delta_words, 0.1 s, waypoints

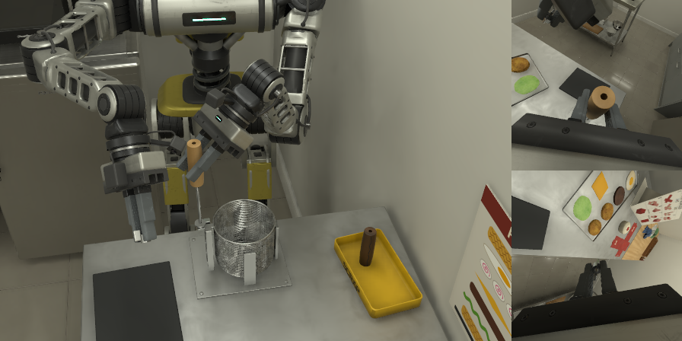R -174 733 696, 18 71 -68, 71 -58 -41, 14. L -122 762 884, -65 63 -42, -55 0 84, 26. Camera 1891, 0 65 76, 100 0 0

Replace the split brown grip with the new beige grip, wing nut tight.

R right 1 tipaway 1 close 14 L down 9 close 10
